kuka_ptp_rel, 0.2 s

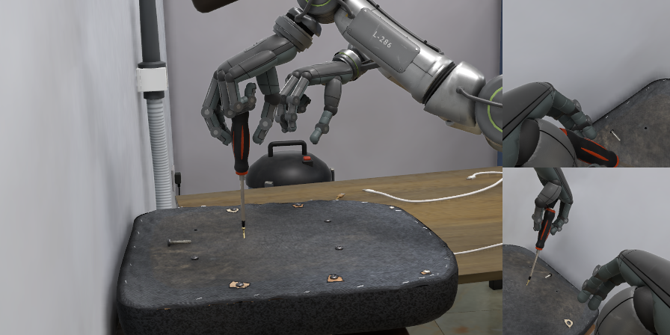R joints 48 12 81 48 -67 -18, 829 -82 374, 27 41 -87, 70 54 47, 44, tips 18 24 148, 28 86 149, 8 86 149, -12 48 79, -26 47 71. L joints 67 9 63 -3 -89 23, 898 181 420, 8 3 -100, -98 -20 -8, 31, tips 16 -31 147, 28 -79 148, 8 -81 149, -12 -49 70, -26 -48 62. Torso joints 480. Camera 677 1450 672, 16 -96 -23, -99 -15 -4

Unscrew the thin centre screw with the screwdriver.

R: GRIP(44.3)
L: PTP_REL {A1 1.27, A2 3.21, A3 -4.45, A4 14.21, A5 4.27, A6 -16.92}
L: GRIP(31.8)
L: SET_thumb({thumb_x 1.1, thumb_y 0.1, thumb_z 0.9})
L: SET_index({index_x 0.1, index_y -1.2, index_z 0.6})
L: SET_little({little_x 0.4, little_y 0.8, little_z 2.3})
